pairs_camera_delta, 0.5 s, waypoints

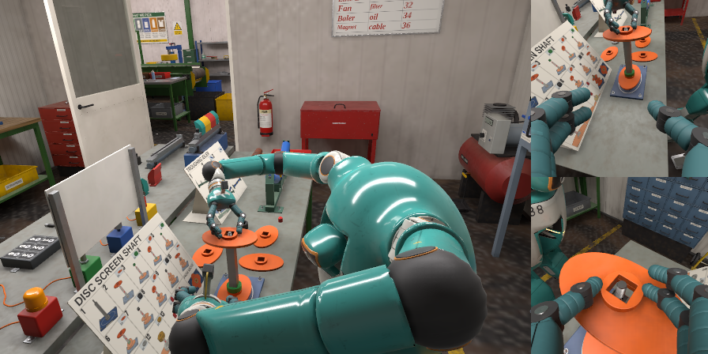R -106 158 1043, 31 75 -58, -91 4 -42, 45, tips 0 -27 147, 12 39 146, -12 32 148. L -110 242 697, -8 11 99, 99 12 6, 61, tips 0 40 146, 12 -39 147, -12 -38 146. Base. Camera 1580, -4 -92 -38

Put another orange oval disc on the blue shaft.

R: position x=+3 y=+96 z=+39 rotation rx=-0.1 ry=+0.4 rz=+0.6 grip=-14 thumb thumb_x=+0 thumb_y=+10 thumb_z=-2 index index_x=+0 index_y=+0 index_z=+0 middle middle_x=+0 middle_y=-13 middle_z=-2 | L: position x=+0 y=+0 z=+0 grip=-1 thumb thumb_x=+0 thumb_y=+0 thumb_z=+0 middle middle_x=+0 middle_y=-1 middle_z=+1 | base forward=+0 left=+0 turn_left=+0.0
